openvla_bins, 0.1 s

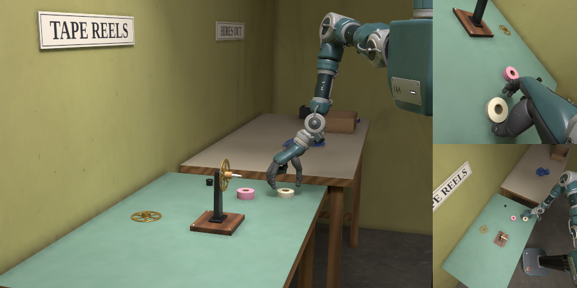R 231 133 1777, 2 98 21, -99 4 -12, 68, tips 15 5 124, 24 88 125, 6 88 125, -10 40 66, -22 39 60. Base. Camera 541, 0 -98 -21

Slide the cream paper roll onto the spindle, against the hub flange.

128 133 129 128 128 128 182 128 128 128 128 128 128 128 128 128 128 128 128 128 128 128 128 128 128
